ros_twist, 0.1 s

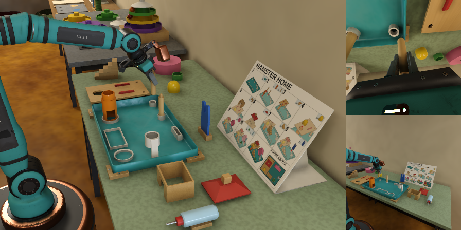R 633 -107 115, 47 -7 -88, 15 99 1, 21. Base. Camera -215 -1269 739, 56 68 -48, 77 -64 0

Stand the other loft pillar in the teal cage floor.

twist: {linear: {x: -0.012, y: -0.013, z: -0.049}, angular: {x: 0.00, y: 0.00, z: 0.00}}
gripper: {position: 0.000}
cmd_vel: {linear: {x: 0.000, y: 0.000}, angular: {z: 0.00}}
